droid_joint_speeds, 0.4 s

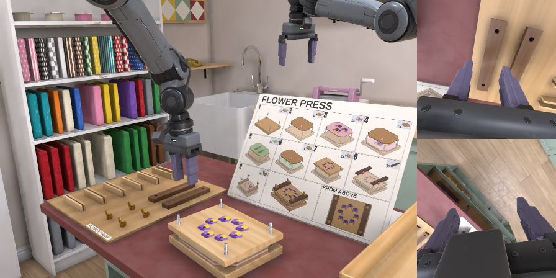R joints 43 -6 -12 68 0 -102 14, 662 -126 1200, 16 -3 -99, -2 -100 3, 94. L joints 62 47 -108 82 -49 -11 64, 417 319 933, -2 -4 -100, 86 51 -4, 44. Torso joints 771. Base. Camera -509 491 1286, 94 -24 -26, -26 -96 -4

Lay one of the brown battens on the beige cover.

[0.00, 0.00, 0.00, 0.00, 0.00, 0.00, 0.00, 0.00, -0.01, -0.10, -0.03, -0.08, 0.01, -0.08, -0.04, 0.54, 0.000, 0.000, 0.000, 0.000]
